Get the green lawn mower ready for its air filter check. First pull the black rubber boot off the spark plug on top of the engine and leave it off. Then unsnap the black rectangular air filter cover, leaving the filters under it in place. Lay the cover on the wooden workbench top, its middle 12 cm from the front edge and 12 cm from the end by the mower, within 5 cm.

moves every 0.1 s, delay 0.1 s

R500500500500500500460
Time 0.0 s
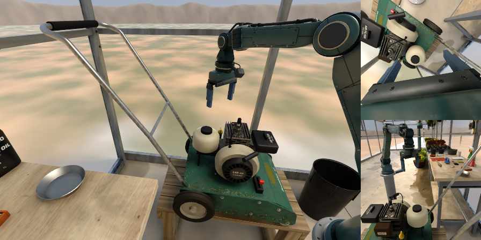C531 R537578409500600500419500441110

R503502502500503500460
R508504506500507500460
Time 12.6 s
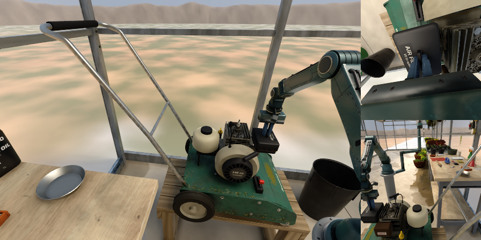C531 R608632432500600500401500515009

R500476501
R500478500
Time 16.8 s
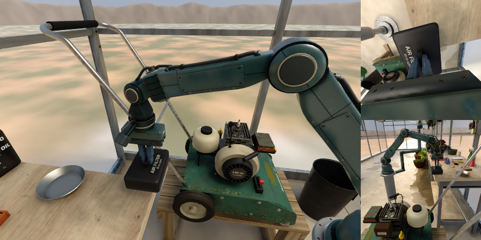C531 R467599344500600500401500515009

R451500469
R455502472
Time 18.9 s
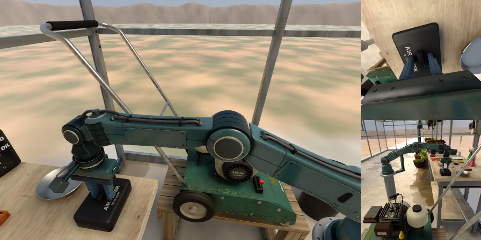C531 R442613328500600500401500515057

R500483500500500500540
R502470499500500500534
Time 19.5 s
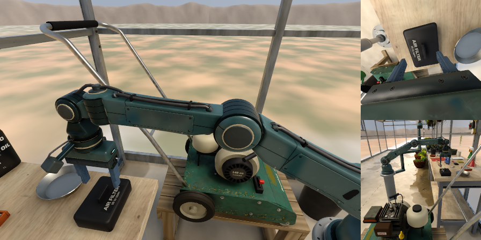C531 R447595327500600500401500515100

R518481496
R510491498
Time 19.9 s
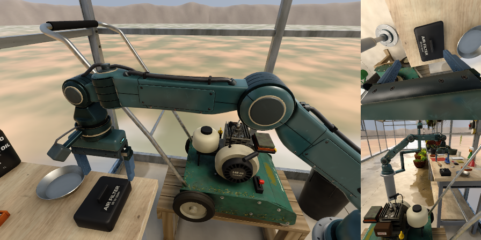C531 R452590326500600500401500515110

hold
hold
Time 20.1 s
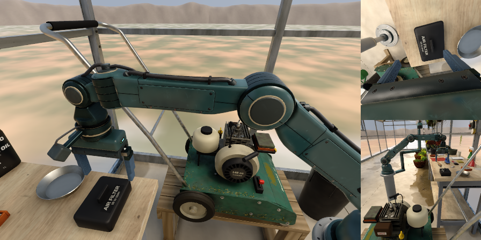C531 R452590326500600500401500515110

hold
hold
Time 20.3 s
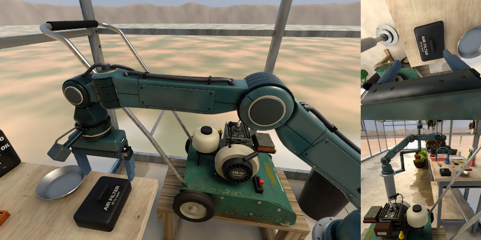C531 R452590326500600500401500515110

hold
hold
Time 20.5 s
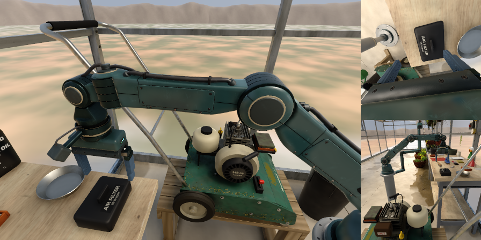C531 R452590326500600500401500515110

hold
hold
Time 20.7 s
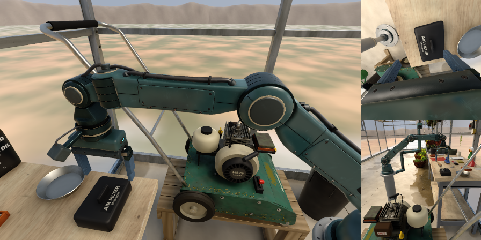C531 R452590326500600500401500515110

done
